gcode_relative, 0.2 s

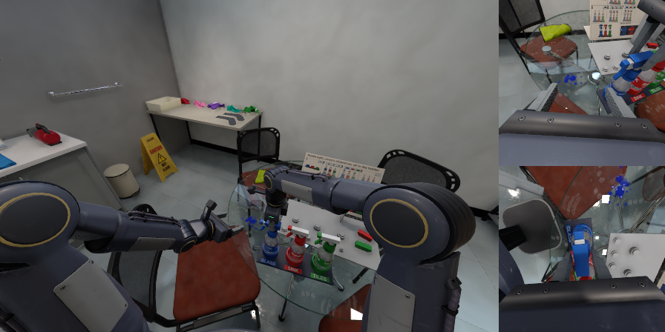R 463 -24 212, 0 -1 -100, 98 -19 0, 35. L 457 133 204, 69 -46 -56, -56 -83 0, 86. Base. Camera 60 12 757, 81 11 -57, 13 -99 0

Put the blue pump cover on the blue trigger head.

T1 G91 G1 X0.0 Y0.0 Z0.0 A0.0 B-0.2 C0.0 S35.1
